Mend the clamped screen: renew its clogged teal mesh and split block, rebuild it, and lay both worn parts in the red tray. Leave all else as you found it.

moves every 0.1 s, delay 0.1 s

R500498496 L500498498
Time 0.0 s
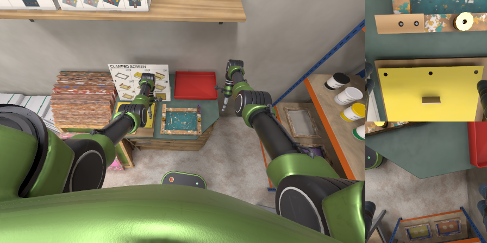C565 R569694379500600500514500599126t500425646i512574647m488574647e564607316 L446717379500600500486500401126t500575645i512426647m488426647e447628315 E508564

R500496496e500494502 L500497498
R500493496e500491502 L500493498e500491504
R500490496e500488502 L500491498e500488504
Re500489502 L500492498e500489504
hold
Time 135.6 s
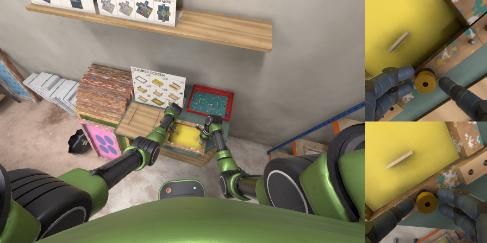C562 R541732337509598518547480586030t500476645i512523647m488523647e552654258 L475732355504600505421506439031t500525646i512476647m488477647e461637290 E495562

R502499498499431500500 L500498497498430499500
R501499499500431499500 L501499497499430499500
R502500499500431499500 L501499498499430499500
R501499499500430499500 L501499498499430499500
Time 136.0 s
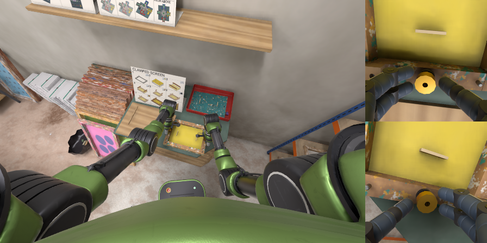C562 R541732337493598519469480593031t500475645i512523647m488523646e552654259 L476732355500600506492506401031t500525646i512476647m488477647e458634295 E495562

R502499499500430499500 L501499498500430499500
R501499500500430499500 L501499498500431499500
R501499501500431499500 L501499499500431499500
R501499501500431499500 L501499500500431498500
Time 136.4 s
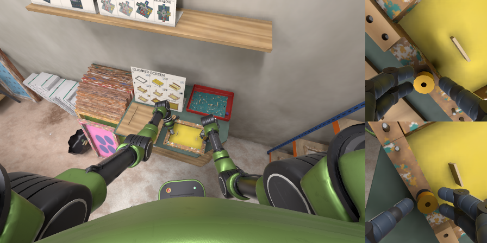C562 R542732337481598508411480540031t500475645i512523647m488523646e552654257 L476732355495600504567506426031t500525646i512476647m488477647e453640288 E495562

R501499501501431499500 L501499500500430498500
R500500501501431499500 L501499500501430499500
R499499502501431499500 L500499500501430499500
R499499501501431499500 L500499500501430500500
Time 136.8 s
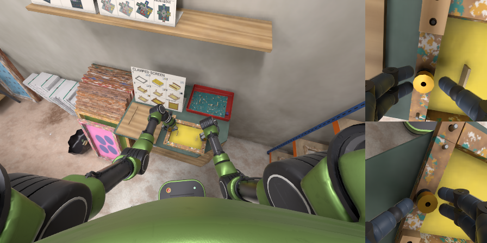C562 R542732338481598492410480462031t500475645i512523647m488523646e553654253 L476732355494600499600506499031t500525646i512476647m488477647e449647275 E495562

R498499501501432500500 L499499501501432500500
R498499501502434500500 L500499501502435500500
R499500501502444500500 L500499501502444500500
R500501501502456500500 L500499501503455500500
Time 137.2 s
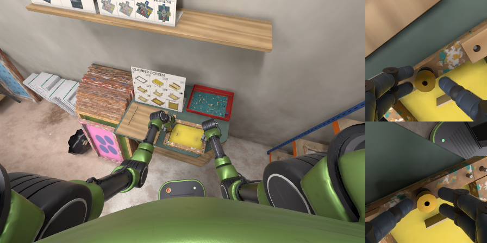C562 R541732338492598482462480409031t500475645i512523647m488523646e553654249 L476732356496600495572507569031t500525646i512476647m488477647e449650265 E495562

R500501500501471500500 L500499501502471500500
R499502499501483500500 L500500500502483500500
R499502499500492500500 L500500500501492500500
R500501499
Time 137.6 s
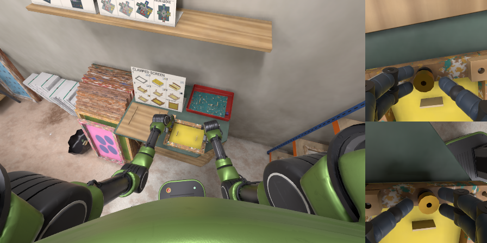C562 R541733338497598481488481403031t500475645i512523647m488523646e554654248 L476732356498600496551505586031t500525646i512476647m488477647e449651263 E495562

hold
hold
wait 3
L499500498
hold
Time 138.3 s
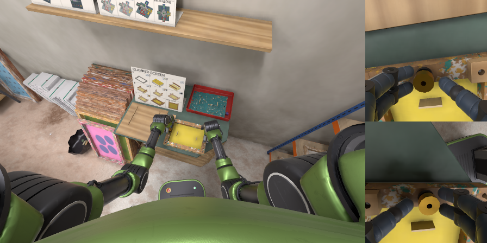C562 R541733338497598481489481403031t500475645i512523647m488523646e554654249 L476732356497600496550505587031t500525646i512476647m488477647e449651263 E495562

hold
L500499499
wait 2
R500499499500501500500t500508500i500494499m500492500 L500499499500501500500t500491500i500509500m500506500
R500499499500502500500t500511500m500490500 L500499499500502500500t500489500i500511500
R500499499500503500500t500507500i500494500m500495500 L500499499500503500500t500494500i500505500m500506500
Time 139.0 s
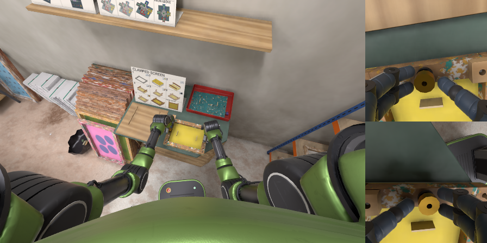C562 R541733338497598481488481403021t500481645i512520646m488519647e554654249 L476732356497600496551505586021t500519646i512481647m488480647e449651262 E495562

R500499499501505500500t500505500i500495500m500501500 L500499499500505500500t500498500i500500499m500506500
R500499499500512500500t500499499i500499500m500501499 L500500499500512500500t500495498i500505498m500503499
R501500499500521500500t500509497i500495498m500492498 L500500498500521500500t500487495i500512496m500508497
R501500498500537500500t500515494i500490496m500487496 L500500498500537500500t500480491i500518494m500513494
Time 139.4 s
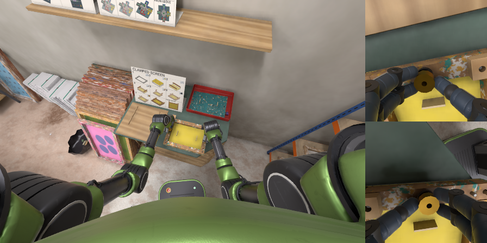C562 R541733338494598482475481405018t500483645i512517647m488518646e553654249 L476732356497600496561505579017t500517646i512483647m488484647e449651263 E495562

R501499497500552500500t500511497i500494498m500491498 L500499497500552500500t500484493i500513496m500510496
R501499497500563500500t500512495i500493497m500491497 L500499497500563500500t500483493i500513496
R501499497500568500500t500513495i500491497m500489497 L501499497500568499500t500482492i500515495m500511496
R501499497499569499500t500516493i500489496m500488495 L500499498500570499500t500480491i500517494m500513495
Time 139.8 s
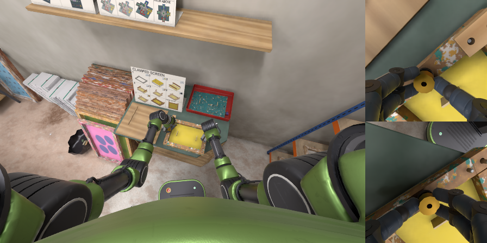C562 R541733338483598489422480441015t500484645i512517646m488517646e553654251 L476732355494600499597506524014t500516645i512483647m488485646e449649270 E495562

R500499497499570499500t500517492i500488495m500486495 L500499498499570499500t500479490i500518493m500514494
R500499497499570499500t500519491i500486494m500485494 L500499498499570499500
R499499497499570500500t500520491m500484494 L499499499499570499500t500480491
R498499497499570500500 L499498499499570499500
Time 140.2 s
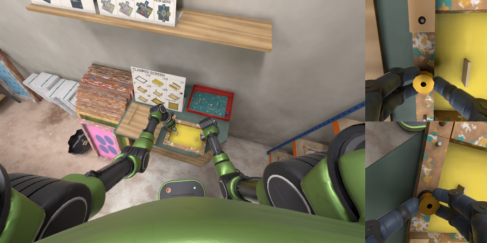C562 R542733337481598504404480518014t500485645i512516646m488516646e552654255 L476733355495600504583506445014t500515645i512484647m488485646e451643284 E495562

R497499498499570501500t500519491 L499498499499570500500
R497499498499570501500 L499498499500570500500
R497499499499570501500 L499498499500570501500
R497498499499570501500 L499499499500570501500
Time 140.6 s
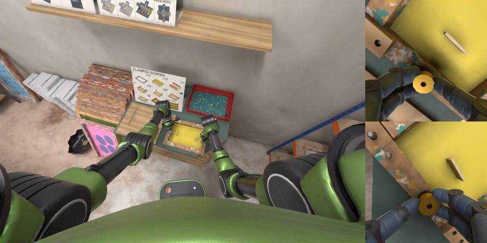C562 R541733336490598517448480583014t500485644i512516646m488516646e552654258 L475733355500600506516506401014t500515645i512484647m488485646e456635294 E495562

R496498500499570501500 L500499500500571501500
R496499500499570501500 L500498500500571501500
R496499500500570502500 L500498500500571501500
R496498500500570502500 L500499500500570501500
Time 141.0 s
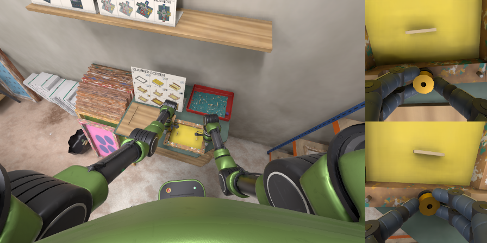C562 R541733336508598518535480591014t500485644i512516646m488516646e552654259 L475733355505600504430506429014t500515645i512484647m488485646e461635293 E495562

R496498501500570502500 L500499500501571501500
R497498501500570501500 L500499500501571501500
R497498502500570501500 L501499500502571501500
R498498502500570501500 L501499500502571501500
